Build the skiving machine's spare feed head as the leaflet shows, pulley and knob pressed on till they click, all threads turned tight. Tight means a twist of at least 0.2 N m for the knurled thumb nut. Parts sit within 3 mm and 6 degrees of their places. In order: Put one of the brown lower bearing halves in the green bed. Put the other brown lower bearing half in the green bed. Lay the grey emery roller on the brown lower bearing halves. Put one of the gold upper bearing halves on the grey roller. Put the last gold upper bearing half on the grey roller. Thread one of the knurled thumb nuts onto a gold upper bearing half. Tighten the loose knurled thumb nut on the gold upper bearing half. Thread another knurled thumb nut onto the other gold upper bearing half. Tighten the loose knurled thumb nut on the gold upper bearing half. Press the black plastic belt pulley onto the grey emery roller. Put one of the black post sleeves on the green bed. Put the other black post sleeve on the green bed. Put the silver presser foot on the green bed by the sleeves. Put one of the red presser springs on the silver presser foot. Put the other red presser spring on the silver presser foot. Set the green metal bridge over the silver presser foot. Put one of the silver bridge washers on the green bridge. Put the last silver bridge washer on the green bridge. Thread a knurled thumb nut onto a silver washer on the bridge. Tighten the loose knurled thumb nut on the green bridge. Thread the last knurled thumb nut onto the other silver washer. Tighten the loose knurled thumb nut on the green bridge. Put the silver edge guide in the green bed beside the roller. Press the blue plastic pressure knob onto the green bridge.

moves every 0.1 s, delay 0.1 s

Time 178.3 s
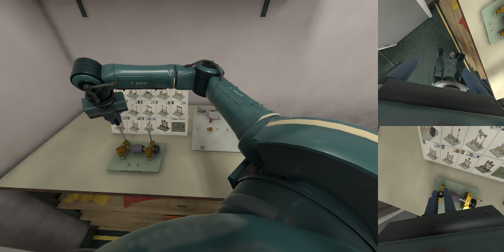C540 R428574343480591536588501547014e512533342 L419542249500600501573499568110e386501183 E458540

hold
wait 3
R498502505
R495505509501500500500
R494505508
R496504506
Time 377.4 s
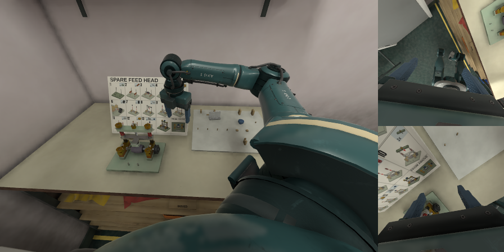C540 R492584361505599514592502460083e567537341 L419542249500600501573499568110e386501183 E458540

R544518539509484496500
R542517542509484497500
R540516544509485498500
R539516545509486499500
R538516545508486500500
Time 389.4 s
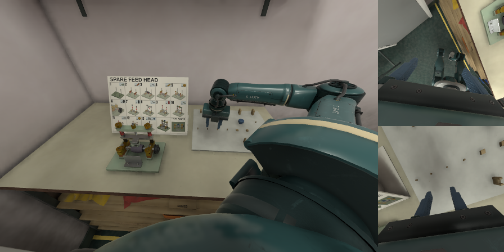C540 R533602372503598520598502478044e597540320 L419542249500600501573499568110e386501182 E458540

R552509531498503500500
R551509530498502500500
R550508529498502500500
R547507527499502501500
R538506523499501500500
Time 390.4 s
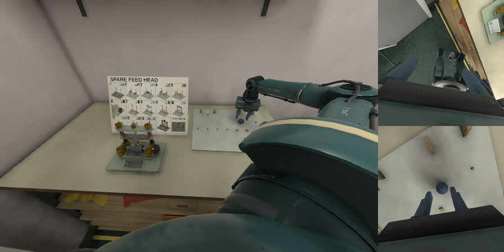C540 R575608397503599515596501473044e598539319 L419542249500600501573499568110e386501182 E458540

R500500500
hold
hold
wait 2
R500505500
R499510500501500500500
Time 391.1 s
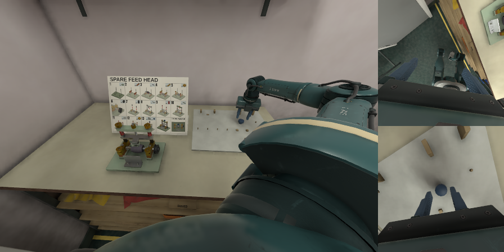C540 R575609397503599515596502472044e598539319 L419542249500600501573499568110e386501182 E458540

R499513501
R500513500
R500510500
R500506500
R500503500
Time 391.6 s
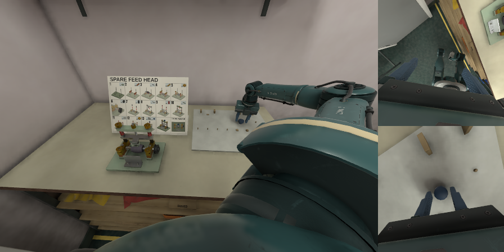C540 R575615397503599516596502472044e597540320 L419542249500600501573499568110e386501182 E458540

hold
hold
R499500500500500500460
R499500500500500500460
R500500500500500500460
R500500500500500500465
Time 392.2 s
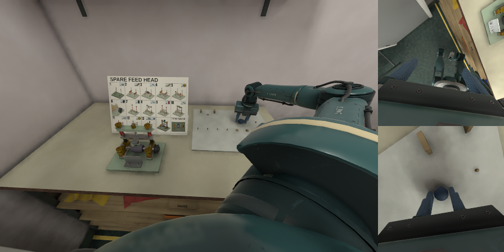C540 R574615397503599515596502472033e597540320 L419542249500600501573499568110e386501182 E458540

hold
hold
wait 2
R499492500
R495483498
R484479493
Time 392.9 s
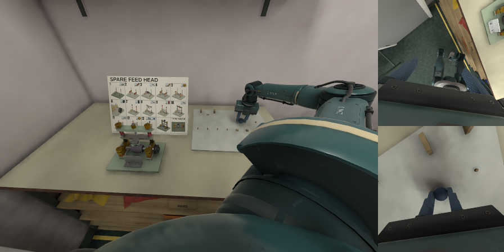C540 R574612397503599516596502472031e597539319 L419542249500600501573499568110e386501182 E458540

R470480488500499500500
R458482483
R451484480500498500500
R448485479500497501500
R446485479499497501500
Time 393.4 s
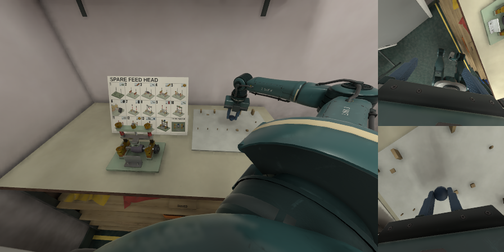C540 R551602387502599516597502475031e597539320 L419542249500600501573499568110e386501182 E458540

R445484479499497500500
R446484479500497500500
R446484478500497500500
R447484478500497500500
R446484479500496500500e471498523 Le500500500
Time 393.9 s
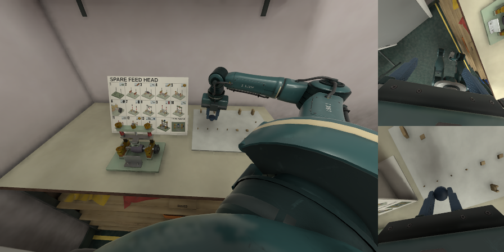C540 R521593374502599517598502481031e587540330 L419542249500600501573500568110e386501182 E458540

R446484479499496500500
R446483478499496500500
R446485478500496500500
R446485478500497500500
R446484478500497500500
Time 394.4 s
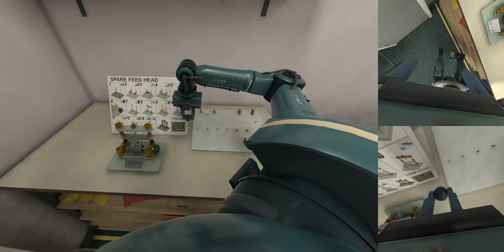C540 R491584362501599516599501488031e565539342 L419542249500600501573500568110e386501182 E458540

R446484478500496500500e450491514 Le500500499
R446484479500497501500
R446483478500497501500
R447484478500497500500
R449485479500498500500
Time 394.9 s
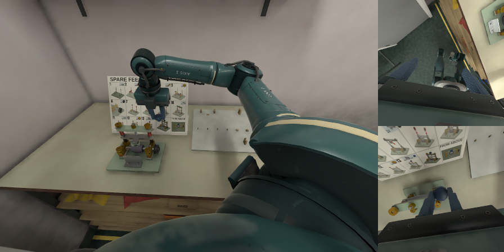C540 R462575350501599516600500494031e535534347 L419542249500600501573500568110e387501182 E458540

R451486480
R460490483500499501500
R469495487
R482502493
R493507498
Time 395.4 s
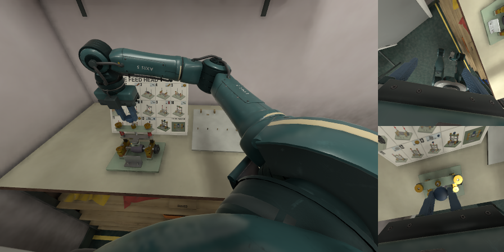C540 R442571341500599516600501495031e515531343 L419542249500600501573499568110e387501182 E458540

R499506500500499500500
hold
R500501500
hold
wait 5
R500502505
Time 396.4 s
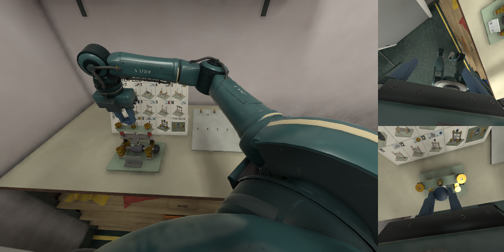C540 R441572341500599516600501496031e515532343 L419542249500600501573499568110e387501182 E458540

R500504510
R501505511
R500504508
R500504504
R500505501
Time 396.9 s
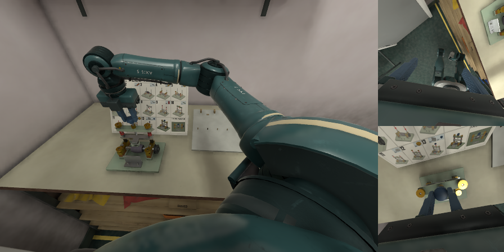C540 R441574346500599516600501496031e516533343 L419542249500600501573499568110e386501182 E458540

R500506500
R500506500
hold
hold
hold
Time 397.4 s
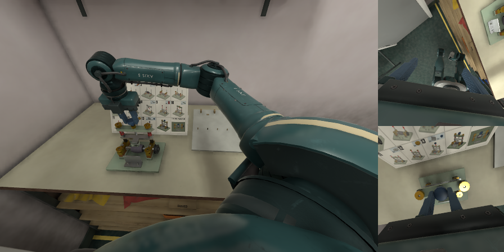C540 R441577346500599516600501496031e516534344 L419542249500600501573499568110e387501182 E458540

R500503500
R500506500
R500507500
R500508500
R500510500
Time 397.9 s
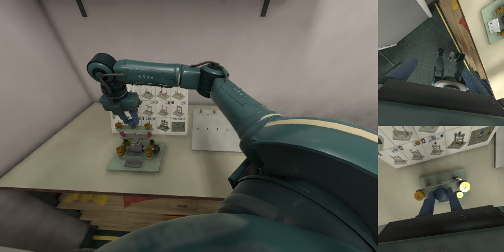C540 R441578346499599517600501496031e516535344 L419542249500600501573499568110e386501183 E458540

R500512500
R500514500
R500515499
R500516499
hold
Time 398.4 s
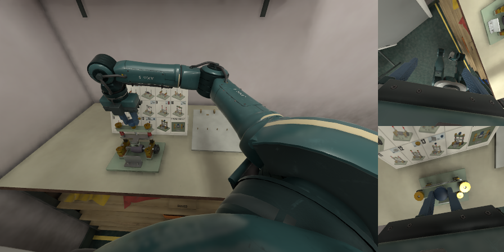C540 R441578346499598518600502496031e516535344 L419542249500600501573499568110e386501183 E458540

hold
R500512499
R500509499
R500505499
R500502499
R500499499
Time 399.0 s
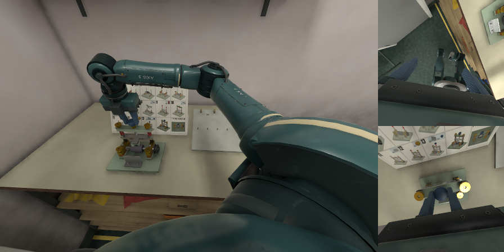C540 R441578346499599517600501496031e516535344 L419542249500600501573499568110e386501182 E458540

R500496499
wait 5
R500497499
R500499499
hold
R500500499500501499500
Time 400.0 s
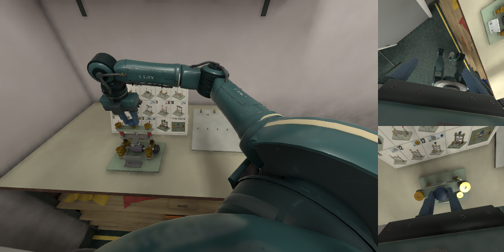C540 R441578346499599516600501496031e516535344 L419542249500600501573499568110e387501182 E458540

hold
hold
R500500499500500499510
hold
R500500500
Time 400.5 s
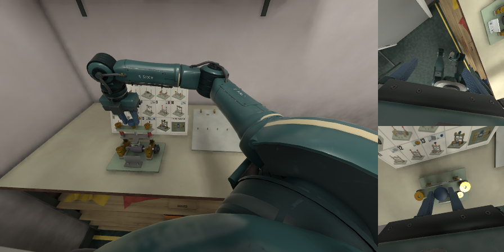C540 R441578346500599516600501496041e516535344 L419542249500600501573499568110e387501182 E458540

hold
hold
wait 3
R500501500
hold
hold
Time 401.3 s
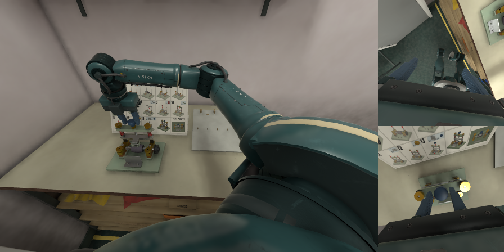C540 R441578346500599516600500496041e516535344 L419542249500600501573499568110e387501182 E458540

hold
R501492500
R502482499
R508472499e506484500
R516466499500500500519e515476501
R532468497e530471502
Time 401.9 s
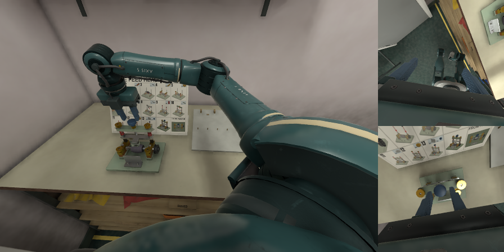C540 R444569345500599516600501496042e519528344 L419542249500600501573499568110e387500182 E458540

R546475495e545479504
R553483495e551485502
R552490495e551491500
R544495495e543499499
R534499497
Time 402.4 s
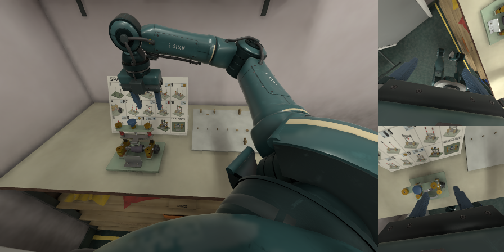C540 R469558343500599517600501496060e544521344 L419542249500600501573499568110e386501182 E458540

R520505498
R507508499
R501507500
hold
hold
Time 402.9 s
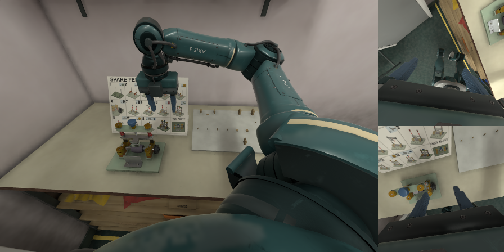C540 R477561342500599516600500496060e549523344 L419542249500600501573499568110e387501182 E458540

hold
hold
hold
hold
hold
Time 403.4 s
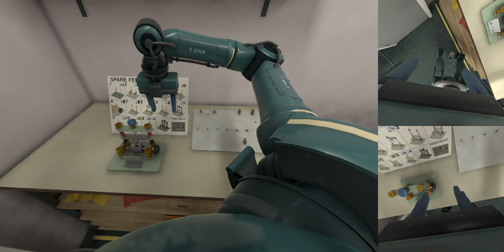C540 R477561342501599516600500496060e549523344 L419542249500600501573499568110e386501182 E458540

hold
hold
hold
hold
hold
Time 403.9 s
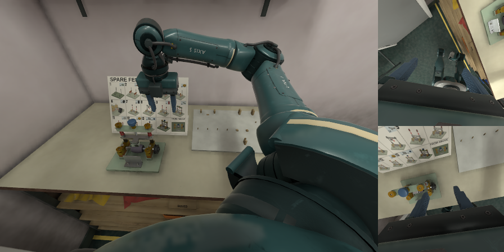C540 R477561342501599516600500496060e549523344 L419542249500600501573499568110e386501182 E458540

done
